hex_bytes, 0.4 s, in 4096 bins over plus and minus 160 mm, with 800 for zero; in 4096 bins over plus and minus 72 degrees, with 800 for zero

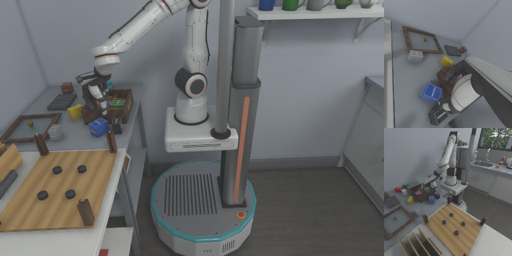R -420 546 984, 2 100 2, -74 0 68, 62, tips 21 25 176, 34 108 178, 9 108 178, -14 57 92, -31 56 83. Base. Camera 1441, -1 55 83, 100 1 0

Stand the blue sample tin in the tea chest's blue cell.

8E77AA9578067F675C8BF8008008008008008008008008008007FE8177FB7F3809800800800
